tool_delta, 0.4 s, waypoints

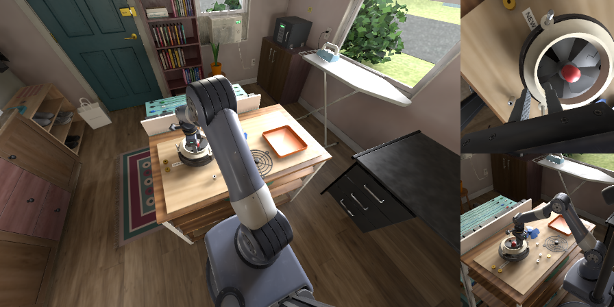R -188 632 531, 1 100 -1, -18 1 98, 27. Base. Head -22 52. Camera 796, 0 79 62, 100 0 0

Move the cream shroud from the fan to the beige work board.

R499500539500501500500 B500500500 E501499
